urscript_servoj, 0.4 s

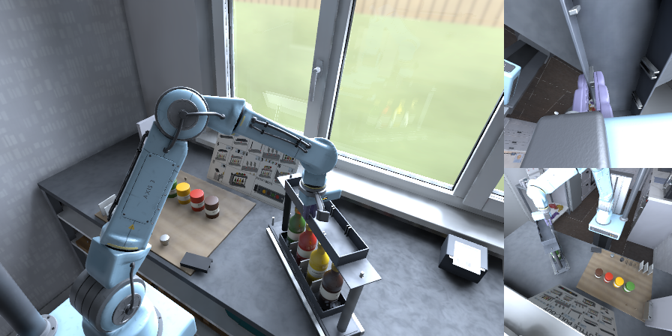R joints 1 33 -43 96 5 72 -123, 501 -258 308, 0 0 -100, 78 -62 0, 8. Torso joints 588. Base. Camera -81 -438 886, 69 43 -58, 54 -84 1
servoj([0.0219, 0.5693, -0.7479, 1.6770, 0.0837, 1.2580, -2.1513])
rq_move(225)
set_torso([0.588])
set_base([0.000, 0.000, 0.0000])

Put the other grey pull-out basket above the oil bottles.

servoj([0.0217, 0.5695, -0.7473, 1.6781, 0.0844, 1.2546, -2.1504])
rq_move(189)
